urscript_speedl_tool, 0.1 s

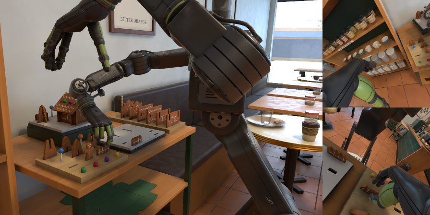R -214 368 1003, 0 100 1, 84 0 -54, 26, tips 15 26 125, 24 67 125, 6 67 125, -10 40 66, -22 39 59. L -172 49 607, 0 100 0, 98 0 -21, 96, tips 15 12 123, 21 -106 124, 4 -106 125, -13 -107 122, -28 -104 102. Base. Camera 1236, 1 22 97, 100 -2 0

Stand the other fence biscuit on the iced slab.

speedl(in_tool([-0.001, 0.002, 0.059, 0.00, 0.00, 0.00]), a=5) # right
rq_move(214) # right
set_thumb([0.000, 0.000, 0.000]) # right
set_index([0.000, 0.000, 0.000]) # right
set_middle([0.000, 0.000, 0.000]) # right
set_ring([0.000, 0.000, 0.000]) # right
set_little([0.000, 0.000, 0.000]) # right
speedl(in_tool([0.000, 0.000, 0.000, 0.00, 0.00, 0.00]), a=5) # left
rq_move(0) # left
set_thumb([0.000, 0.000, 0.000]) # left
set_index([0.000, 0.000, 0.000]) # left
set_middle([0.000, 0.000, 0.000]) # left
set_ring([0.000, 0.000, 0.000]) # left
set_little([0.000, 0.000, 0.000]) # left
set_base([0.000, 0.000, 0.00])
